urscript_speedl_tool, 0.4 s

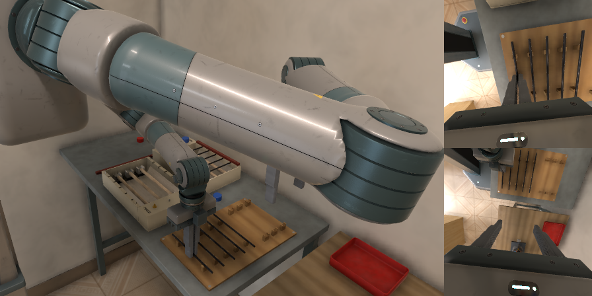R 166 425 648, 0 100 0, 76 0 65, 88. L -51 701 732, -1 100 0, 76 0 65, 5. Base. Camera 725, 2 45 89, 100 -5 0

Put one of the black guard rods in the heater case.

speedl(in_tool([0.000, 0.000, 0.000, 0.00, 0.00, 0.00]), a=5) # right
rq_move(79) # right
speedl(in_tool([0.029, 0.004, -0.125, 0.00, 0.00, 0.29]), a=5) # left
rq_move(254) # left
set_base([0.000, 0.000, 0.000])
